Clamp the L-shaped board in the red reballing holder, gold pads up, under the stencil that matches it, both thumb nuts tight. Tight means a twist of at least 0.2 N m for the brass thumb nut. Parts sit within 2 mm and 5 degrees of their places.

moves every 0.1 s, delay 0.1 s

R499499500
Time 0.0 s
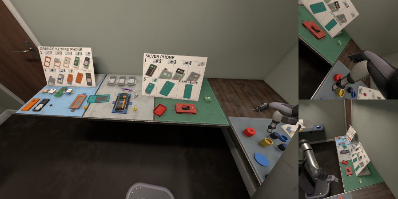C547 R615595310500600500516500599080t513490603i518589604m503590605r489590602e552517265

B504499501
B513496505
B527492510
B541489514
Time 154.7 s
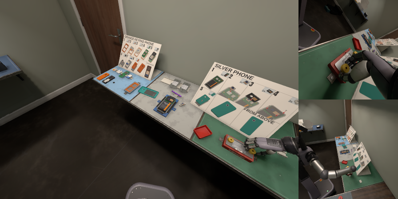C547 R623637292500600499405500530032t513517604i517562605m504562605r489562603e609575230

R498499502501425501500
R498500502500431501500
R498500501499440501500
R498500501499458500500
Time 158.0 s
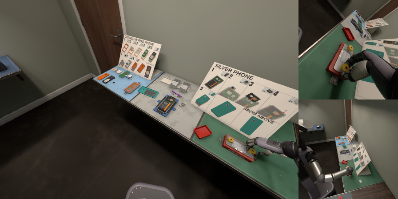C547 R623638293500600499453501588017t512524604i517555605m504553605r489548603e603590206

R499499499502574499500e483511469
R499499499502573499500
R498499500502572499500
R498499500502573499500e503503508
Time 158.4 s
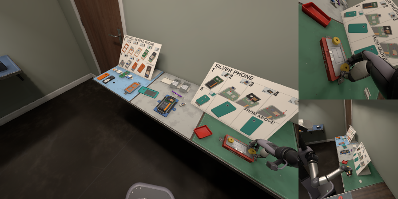C547 R623638292499600498528502596017t512525604i517555605m504553605r489548603e599593198

R498499501502574498500
R498499501501576498500
R498499501501577498500
R499499501500577498500
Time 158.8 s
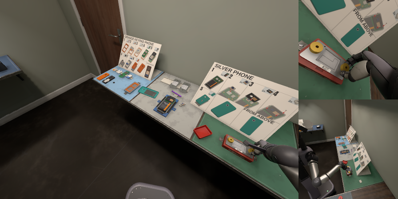C547 R622638293498600499587502549017t512525604i517555605m504553605r489548603e603591207

R499499501500576497500t504516495
R499499501499571497500
R499498501499563497500
R499498501499546498500
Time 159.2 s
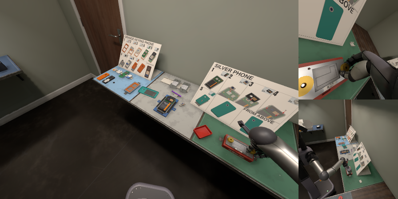C547 R622638293498600501597502475017t512525604i517555605m504553605r489548603e609577227

R500498501499528498500
hold
hold
hold
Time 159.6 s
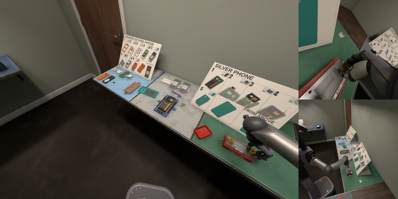C547 R623638292500600500584500446017t512525604i517555605m504553605r489548603e609573233

R499499501
R499499501500500500500
hold
Rt503515495i500490497m500496498
Rt502507498i500495499m500498499
Rt500499500i500501500m500501500
Rt500498500i500502500m500502500r500502500
Rt500497500i500503500m500503500r500504500
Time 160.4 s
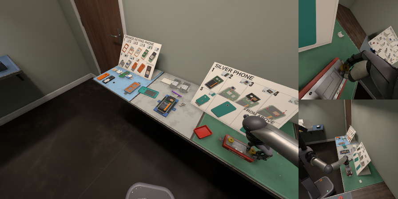C547 R622638292500600500583500445019t512523604i517557606m504554605r489548603e609573234

Rt500496500i500504500m500504500r500505500
Rt500495500i500505500m500507500r500511500
Ri500503500m500505500r500511500
hold
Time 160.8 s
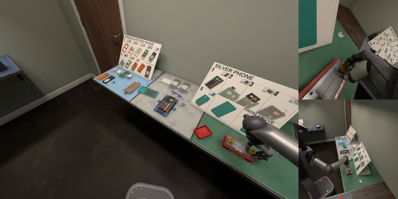C547 R622637293500600500584500445029t512519604i517561606m504560605r489556603e609573233

hold
hold
R500499499500490500500
R500499499500476500500
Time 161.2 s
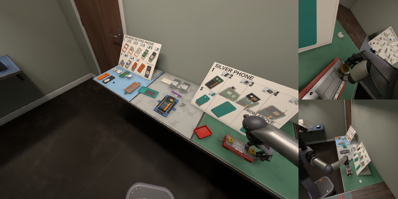C547 R622637293500600500584500445032t512517604i517562606m504561605r489562603e609573233

R500498499500457500500
R499498499500442500500
R499498500500432500500
R499498500500427499500
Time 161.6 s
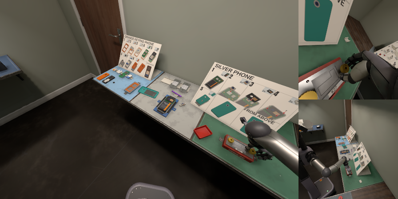C547 R622637292499600500599501485032t512517604i517562606m504562605r489563603e607584219

R500497499500425498500
R500497498500425498500
R501497498501425498500
R501497499501425499500
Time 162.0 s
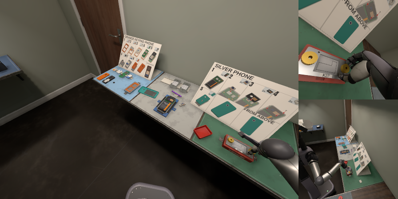C547 R622637293498600499581502559032t512517604i517562606m504562605r489563603e600594202

R502498500502425499500e493501486
R502497501502426499500
R501498501503426500500
R501497502503426500500e515493529
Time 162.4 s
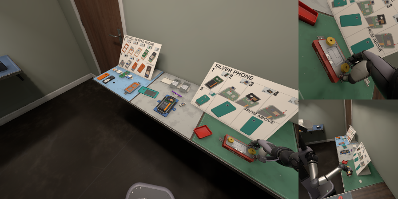C547 R623637292499600498517502599032t512517604i517562606m504562605r489563603e599594200

R500498502502425500500
R499497503502424500500
R499497502502423500500
R499497502502423501500
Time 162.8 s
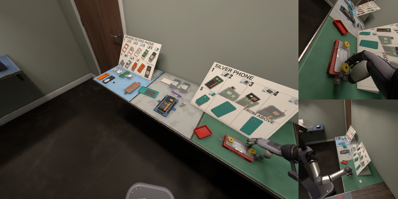C547 R623638292500600498443501582032t512517604i517562606m504562605r489563603e605588212

R500497501501424501500
R500497501501424501500
R500498502501425500500
R498499502501424501500
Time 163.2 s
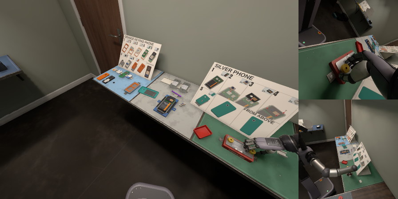C547 R623637292500600499401500516032t512517604i517562606m504562605r489563603e608572235

R497500502500429501500
R497500502500436501500
R498500501500452501500
hold
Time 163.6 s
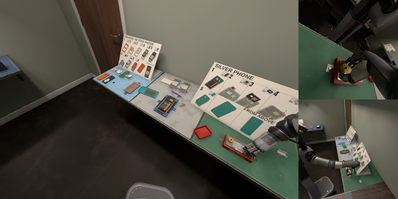C547 R623637292500600500415500447032t512517604i517562606m504562605r489563603e605567250

R499499499500486500500
hold
hold
R499499500
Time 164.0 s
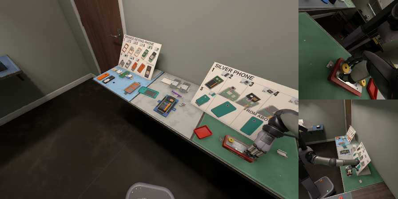C547 R623637293500600500427500432032t512517604i517562606m504562605r489563603e605567251

Ri500498500m500499500r500498500
Rt501505500i500494500m500495500r500494500
hold
Ri500494500m500495500r500494500
Rt500503501i500499500m500495500r500494499
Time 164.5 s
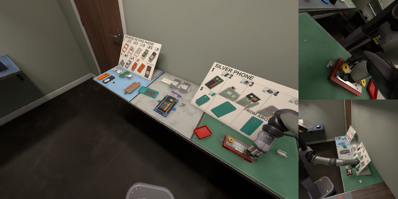C547 R623637293500600500427500432024t513521604i518558606m504557605r489557603e605567252

Rt500503500m500495500r500494500
Rt500504500m500495500r500494500
Rt500504499i500494499m500499499
Rt501511497i500490497m500497498
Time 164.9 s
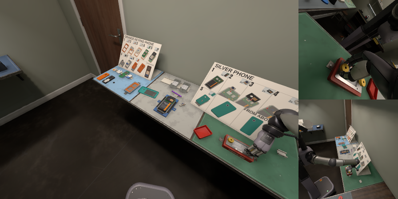C547 R623637293500600500427500432021t513523605i518558606m503554606r489551603e605567252

Rt501512496i500489497
Rm500496498
R499499500500509500500t500512497m500495499r500499500
R499499500500523500500
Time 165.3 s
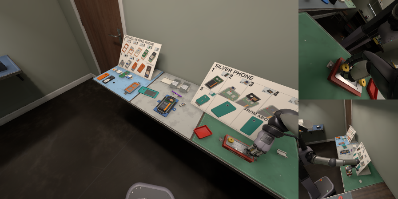C547 R623637293500600500426500433018t513524604i518555605m503554605r489549602e605567251

R500499500500541500500e507510479
R500499499500556500500t501512497
R500499499500567500500
R500499499500572500500t502512496i498489497m501495498
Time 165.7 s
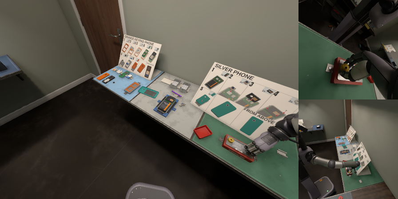C547 R623637292500600500403500475017t511524604i519555605m503554606r489548602e607570243

R500500499500575500500t503514496
R499500500500576501500t504516495i498487496m501494497
R498500500501576501500i499486496m500493497
R498500500501576501500
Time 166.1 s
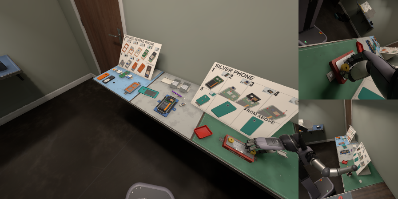C547 R623638292500600499414501550017t512525604i518556606m503554605r489548602e608582221

R499499500501577500500
R500499500501577500500
R500499499501576499500
R500499499502575499500
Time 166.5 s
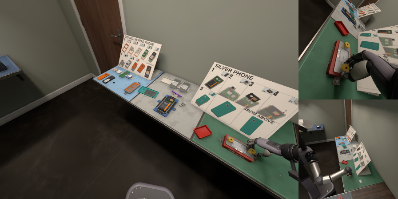C547 R623638293500600498476502597017t512525604i518555606m503553605r489548602e601594204

R499499499502573499500e487505476
R499499500502572499500
R499499500502573499500
R499500500501574498500
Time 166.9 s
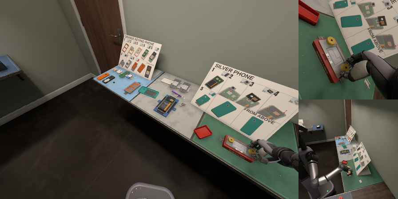C547 R623638292499600499549502587017t513525604i518555606m503553605r489548602e599595199

R499499501501575498500
R499499501501576498500
R499499501500577498500
R499499500500577498500
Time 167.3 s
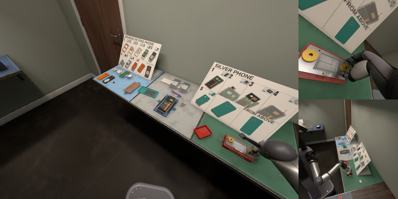C547 R622638293497600500596502528017t512525604i518555606m502553605r489548602e605590210

R499499500499573497500
R499499500498566497500
R499499500498552497500
R499499500498534498500
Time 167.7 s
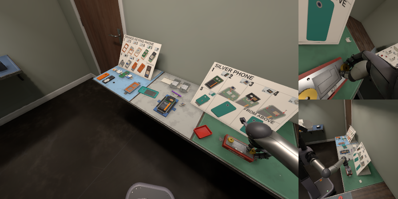C547 R623638293499600501591501458017t512525604i518555606m502553605r489548602e609575229

hold
hold
R499499500500502500500t504517494m501495498
hold
